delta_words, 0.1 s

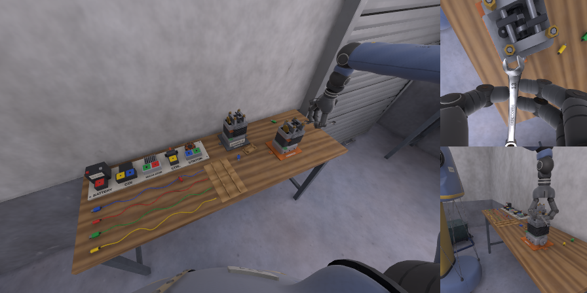R 521 595 710, 0 100 2, 3 -2 100, 10, tips 0 -17 158, 15 15 160, -15 15 159. Base. Head -4 47. Camera 801, 0 74 67, 100 1 0

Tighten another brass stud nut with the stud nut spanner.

R down 4 tipaway 0 close 10t500506497i500496498m500494497 B500500500 E501500
